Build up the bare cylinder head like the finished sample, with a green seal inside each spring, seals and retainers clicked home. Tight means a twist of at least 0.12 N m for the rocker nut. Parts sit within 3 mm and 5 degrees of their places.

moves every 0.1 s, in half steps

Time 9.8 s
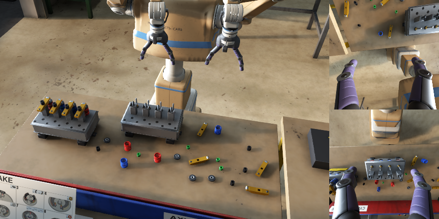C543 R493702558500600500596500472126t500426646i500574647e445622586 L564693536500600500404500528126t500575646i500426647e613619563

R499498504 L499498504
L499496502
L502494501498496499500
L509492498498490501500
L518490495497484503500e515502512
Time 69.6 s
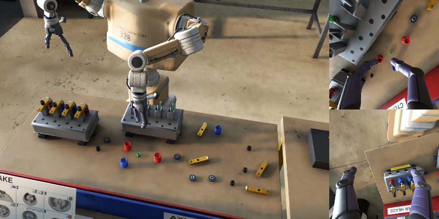C543 R373708586500600500588500453126t500426646i500574647e356635637 L476741497500600500549500413028t500523646i500478647e523652516

hold
hold
hold
hold
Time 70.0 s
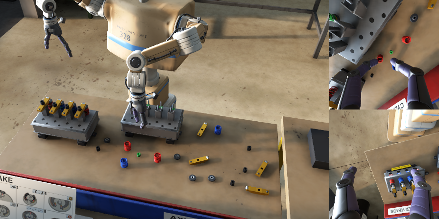C543 R372708586500600500588500453126t500426646i500574647e356635637 L474741497500600500549500413028t500523646i500478647e523652516

hold
hold
L502500501
L501510496500502500500
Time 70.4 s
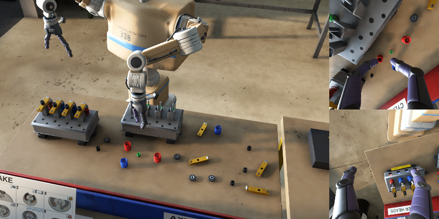C543 R372708586500600500588500453126t500426646i500574647e356635637 L475742496500600500549500413028t500523646i500478647e523652516

L500522492
L496544482500504500500
L495560474500506500500
L492574467500508500500
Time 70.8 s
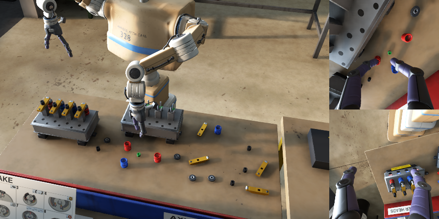C543 R372708586500600500588500453126t500426646i500574647e356635637 L474752492501600501545500411028t500523646i500478647e519658515

L492580462499510502500
L494570467498508501500e470566496
L498550477498506501500e477554500
L499528489e485538500
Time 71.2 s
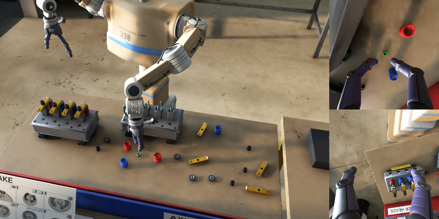C543 R372708586500600500588500453126t500426646i500574647e356635637 L472766485500600501540500409028t500523646i500478647e513670514

L501512498e493524504
hold
hold
hold
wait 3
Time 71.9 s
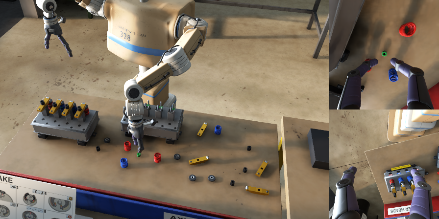C543 R372708586500600500588500453126t500426646i500574647e356635637 L472767485500600500540500408028t500523646i500478647e513673514

L504512501
L504528501
L504540501
L501544502
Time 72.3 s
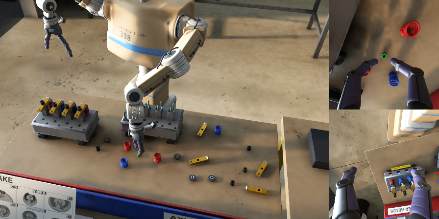C543 R372708586500600500588500453126t500426646i500574647e356635637 L472772485500600500540500409028t500523646i500478647e512676514

L501538502
L504526501
L504514501
L503506503
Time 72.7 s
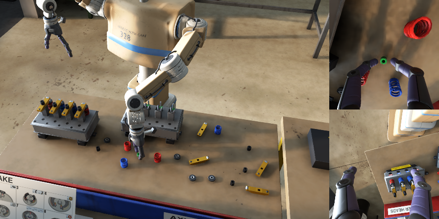C543 R372708586500600500588500453126t500426646i500574647e356635637 L472779485500600500540500409028t500523646i500478647e510681515

hold
hold
Lt500494500i500505500
hold
Lt500494500i500505500
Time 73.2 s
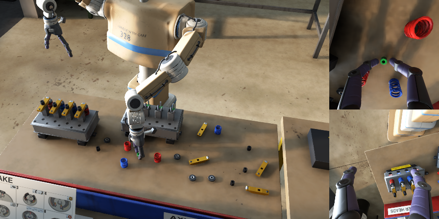C543 R372708586500600500588500453126t500426646i500574647e356635637 L472779485500600500540500409022t500519646i500481647e510681515

Lt500494500i500505500
Lt500494500i500505500
Lt500494500i500505500
Lt500498499i500503499
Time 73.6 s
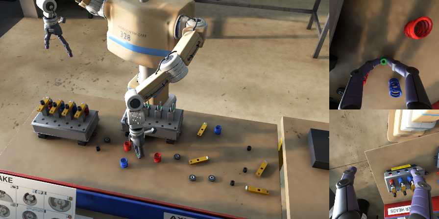C543 R372708586500600500588500453126t500426646i500574647e356635637 L472779485500600500540500409013t500514647i500485647e510681515

L501500504t500495498i500508497
Lt500492496i500512495
hold
L503492505t500491496i500512495
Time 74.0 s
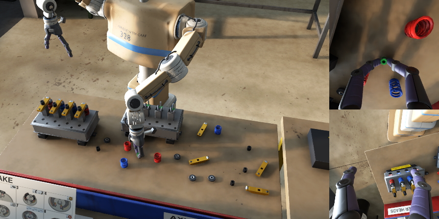C543 R372708586500600500588500453126t500426646i500574647e356635637 L472779485500600500540500409011t500513646i500486646e510681515

L502480509t500492497
L501462519500498500500
L501446534500494500500
L499430549500488500500
